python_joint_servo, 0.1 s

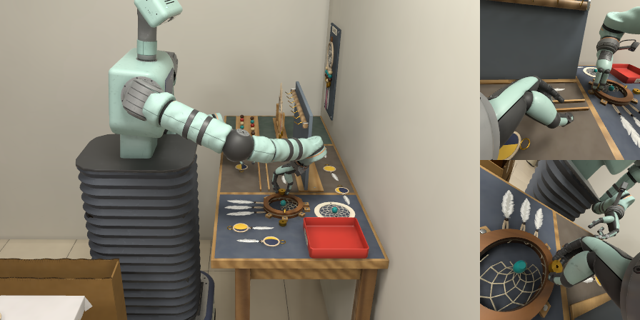R joints 69 33 -68 58 144 -108 -76, 485 -128 35, 0 -1 -100, -81 59 0, 20, tips 11 23 104, 21 55 105, 5 55 105. L joints -2 13 -34 130 18 -69 89, 369 16 75, 18 -72 -67, -97 -24 0, 15, tips 13 -20 104, 13 -58 105, 5 -36 62. Torso joints 266. Base. Camera 345 -1509 798, 0 91 -42, 100 0 0
right.servo_j([1.199, 0.578, -1.188, 1.009, 2.513, -1.884, -1.332])
right.gripper.move(0.020)
right.move_thumb(0.011, 0.023, 0.104)
right.move_index(0.021, 0.055, 0.105)
right.move_middle(0.005, 0.055, 0.105)
left.servo_j([-0.027, 0.226, -0.599, 2.264, 0.315, -1.200, 1.551])
left.gripper.move(0.015)
left.move_thumb(0.013, -0.020, 0.104)
left.move_index(0.013, -0.058, 0.105)
left.move_middle(0.005, -0.036, 0.062)
torso.move(0.266)
base.move(0.000, 0.000, 0.000)

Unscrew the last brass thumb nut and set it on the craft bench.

right.servo_j([1.117, 0.724, -1.161, 1.231, 2.371, -1.502, -1.100])
right.gripper.move(0.023)
right.move_thumb(0.012, 0.021, 0.104)
right.move_index(0.021, 0.057, 0.105)
right.move_middle(0.005, 0.057, 0.105)
left.servo_j([-0.028, 0.226, -0.599, 2.263, 0.314, -1.199, 1.551])
left.move_index(0.013, -0.059, 0.105)
